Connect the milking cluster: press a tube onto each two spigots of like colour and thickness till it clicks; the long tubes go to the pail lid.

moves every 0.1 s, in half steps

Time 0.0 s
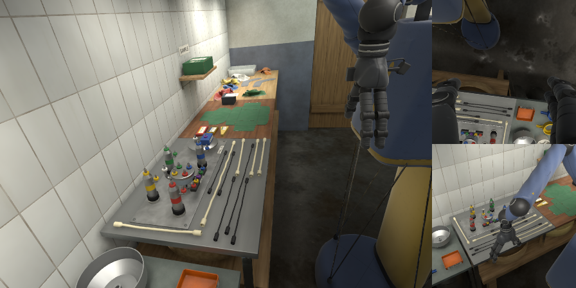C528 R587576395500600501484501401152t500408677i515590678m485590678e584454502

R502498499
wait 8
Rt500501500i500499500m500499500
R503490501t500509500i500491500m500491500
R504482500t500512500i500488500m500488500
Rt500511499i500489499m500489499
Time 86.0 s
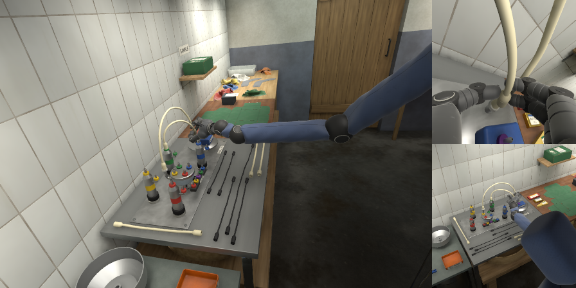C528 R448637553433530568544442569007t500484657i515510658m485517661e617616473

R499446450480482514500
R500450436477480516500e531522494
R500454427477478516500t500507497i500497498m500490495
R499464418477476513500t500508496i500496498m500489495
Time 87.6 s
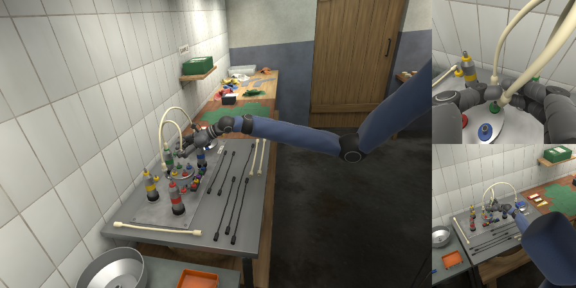C528 R438632483410543500497495600002t500487656i515504656m485517661e620628453

R479518480494488494500
R489506493
R500500496499496498500
hold
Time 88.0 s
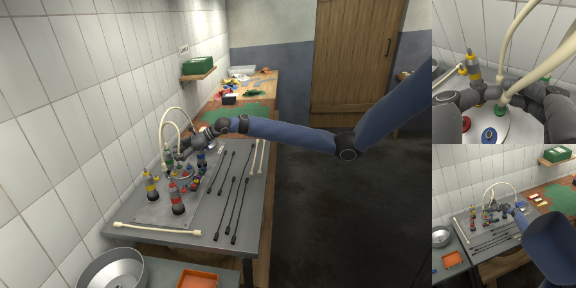C528 R436635482411545495493498600001t500487656i515504656m485517661e616626453

hold
Rt500512494i500496498m500482492
R498500497508498493500t500515492i500494497m500480491
R497504495514498488500i500494497m500479490
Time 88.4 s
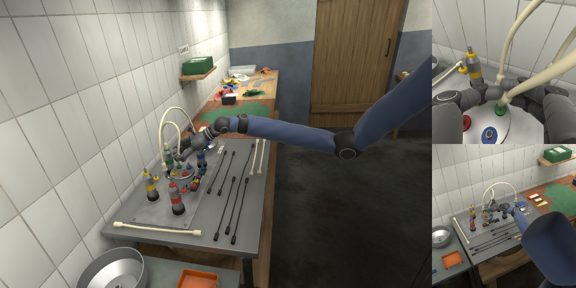C528 R435635481412548495492494599000t500489656i515502655m485518662e616625454

R497502495517496486500t500514492i500494497
R497504495519496485500t500513493i500495498
R497502495519496485500t500510495i500498500m500481491
R499504494517496486500t500507497i500500501m500483492
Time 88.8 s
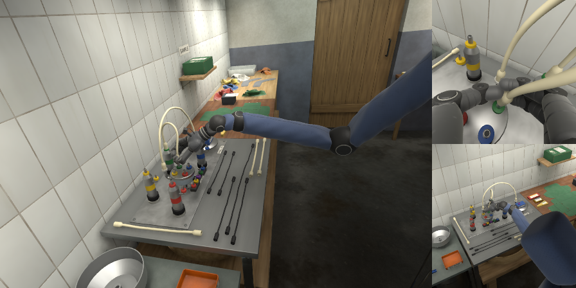C528 R434637480418557500488482598000t500488656i515501656m485519663e613622458

R500504496513498490500t500505498i500502501m500485493
R501504497507498496500t500506498m500484493
R502506496
R501506497502500499500
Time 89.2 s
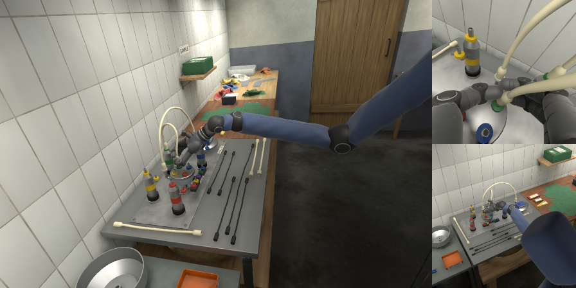C528 R434639480419559502486478597001t500488657i515503656m485519664e612621460

R501506497
R501504497
R503508498497500499500t500508496i500498499m500482491
R502512499t500510495i500497498m500481490
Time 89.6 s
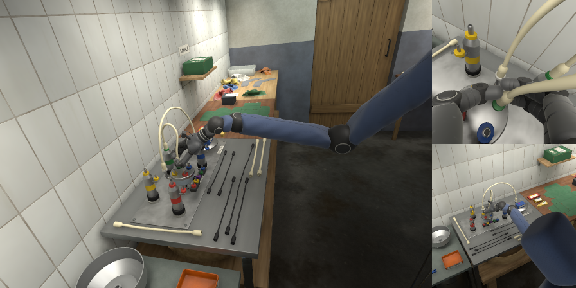C528 R434641480420560502487479597001t500488656i515503657m485519664e612621459

R500514500493500499500t500512494i500496498m500479489e489494501
R499512503487500498500t500513493i500494497m500478488
R501514502487498498500t500514492i500493496m500476487
R500518500492498498500t500515492
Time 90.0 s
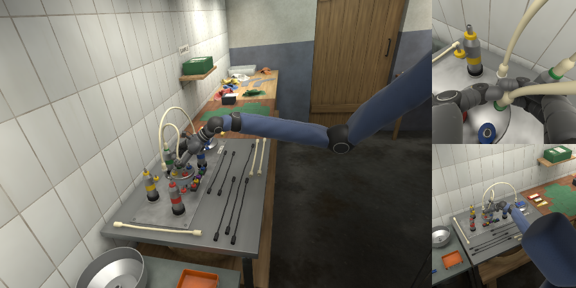C528 R434642480420561497486486598000t500489654i515500655m485519663e610620458

R502522499
R503524501t500514494
R503528501
R504532500498500501500
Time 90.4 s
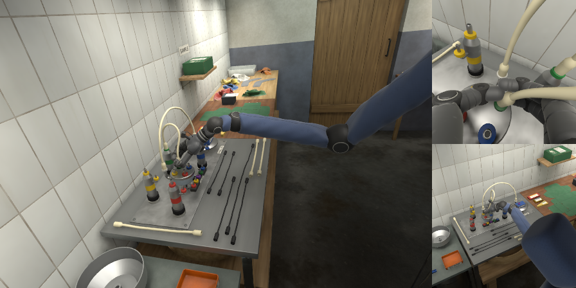C528 R434643480421561497486486598000t500490654i515500655m485518663e609620458

R504534500
R506528503
R511524503
R513526502
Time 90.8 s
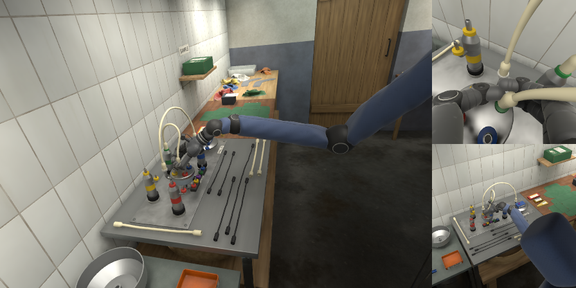C528 R433645480421561497486487598000t500490654i515500655m485516662e609620458

R511528503
R511532503
R512534505
R514536504
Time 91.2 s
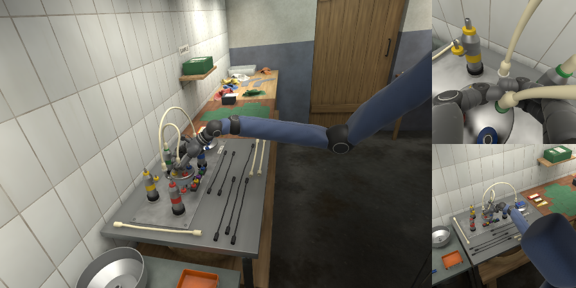C528 R433646480421561497486486598000t500490655i515500655m485516661e609620458

R502498499500500500500
hold
hold
hold
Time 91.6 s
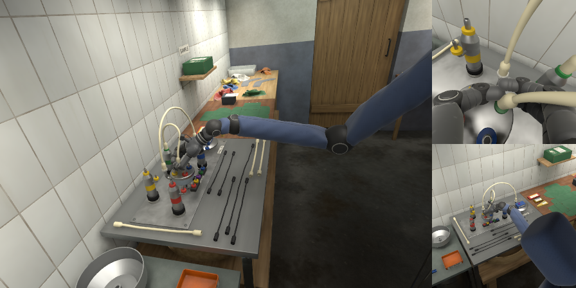C528 R432646480421561498486486598000t500490655i515500655m485515661e609620457

R505500501
hold
hold
R504496500
R504492500
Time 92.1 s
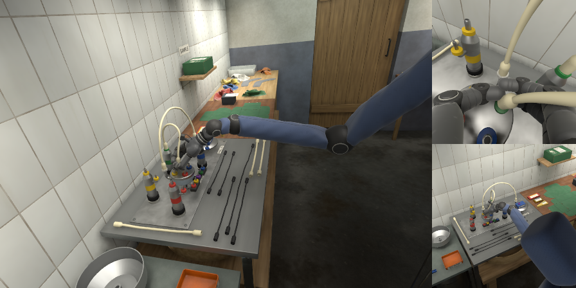C528 R432645480421561498486486598000t500490655i515500655m485515662e609620457

R504490500
hold
Rt500514492i500494497m500479489
hold
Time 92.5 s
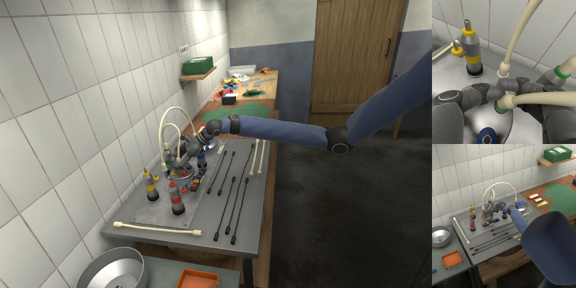C528 R433645480421561497486486598000t500490655i515500656m485515662e609620457

hold
Rt500511494i500498498m500482490
Rt500501499i500507501m500492494
Rt500492502i500516504m500502497
Rt500489503i500517504m500504498
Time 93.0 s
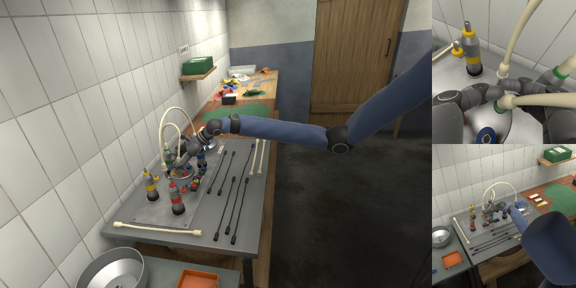C528 R433644480420560497486486598001t500488656i515507657m485516661e610620457

Rt500490503i500515503m500504498
Ri500511502
Ri500503501m500501500
Rt500496502i500499500
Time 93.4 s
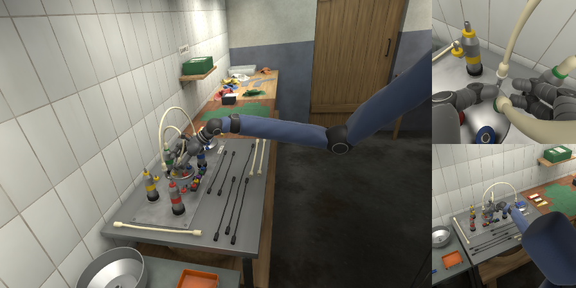C528 R433644481420561497486487598018t500480658i515522661m485519660e609620457

R502496496497504506500t500493502i500500499m500503501
R505492497493508516500i500500499m500501500
R508488498490512522500t500488501i500506500m500506500
R511484499487514526500t500494500i500501500m500502500
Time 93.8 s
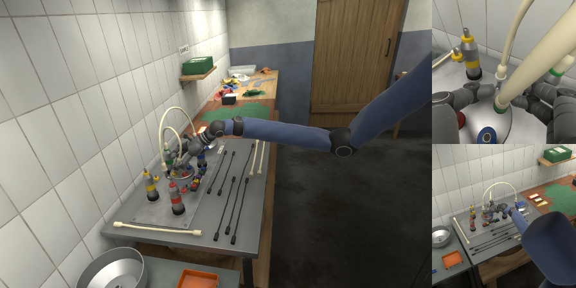C528 R433643481415553498491491599027t500473659i515522660m485522660e613624455

R513484502487514526500t500495499i500505500m500506500
R513486502488512523500t500503499i500501500m500502500
R510488501491510517500t500502500i500502500m500502500
R507494501495506512500t500503500
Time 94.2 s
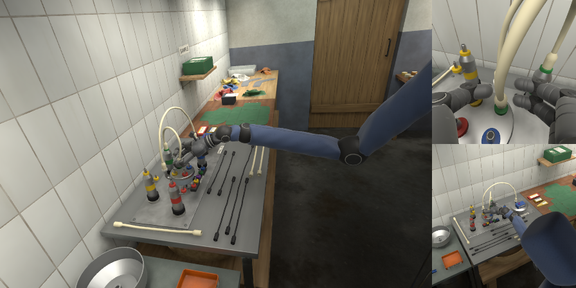C528 R435640481408540501501499600032t500471658i515526660m485526660e619629448

R504494500t500501500
hold
hold
Rt500502500i500498500m500498500
Rt500505500i500495500m500495500
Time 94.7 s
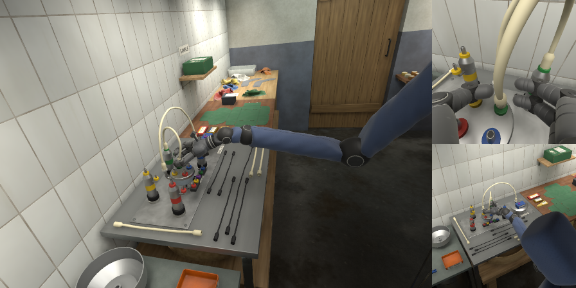C528 R435640482407537502502500600031t500472658i515526660m485526660e620630447

Rm500495500
Rt500504500i500495500m500495500
Rt500503500i500495500m500495500
Rt500503500i500495500m500495500
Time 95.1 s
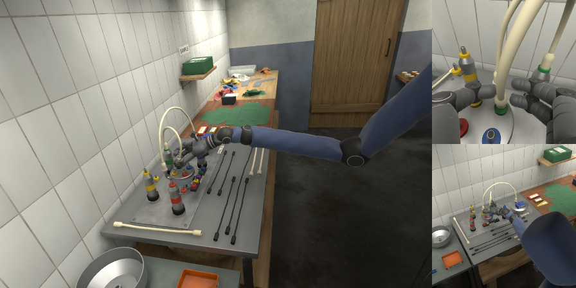C528 R435640482407537502502500600020t500478659i515520660m485520660e620630447

Rt500503500i500495500m500495500
Rt500504500i500495500m500495500
Rt500504500i500496500m500499500
Rt500502498i500498499m500497498
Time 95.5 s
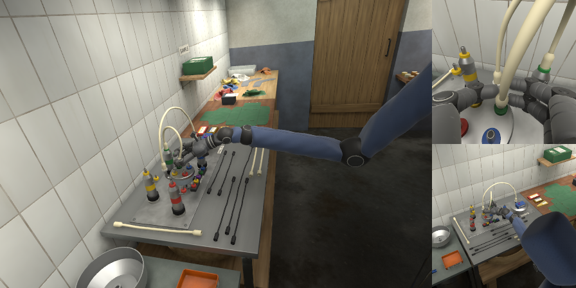C528 R435640482407537502502500600011t500481659i515514660m485516661e620630447

Rt500506496i500496497m500493496
Rt500510493i500493495m500489494
Ri500493496
Rt500508496i500495497m500489494
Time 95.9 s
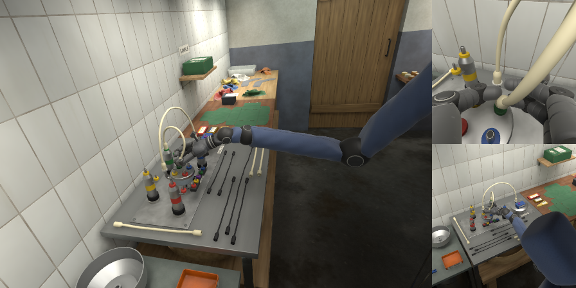C528 R435640482407537502502500600003t500486655i515508656m485515659e620630447

Rm500488494
Rt500508497i500495499m500485493
Rt500508497i500496500
Rt500507498
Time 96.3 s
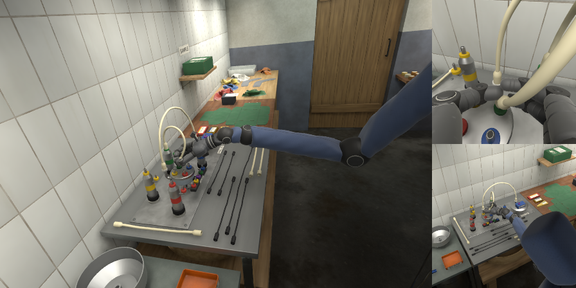C528 R435640482407537502502500600000t500488655i515503655m485515660e620630447

Rt500505499i500500501m500486494
Rt500503500i500502502m500488495
Rt500502500i500503502m500489496
Rt500500501i500504502m500491496
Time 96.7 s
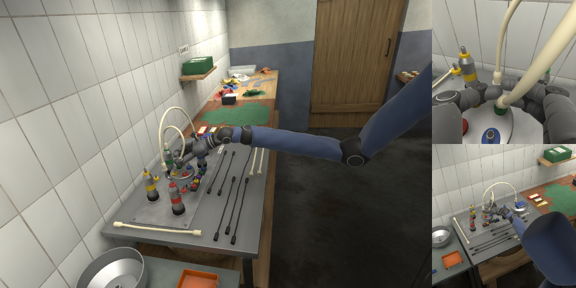C528 R435640482407537502502500600000t500487657i515504656m485515661e620630447

Rt500500501i500504502m500492496
Rt500500501i500504502m500493497
hold
Rt500501499
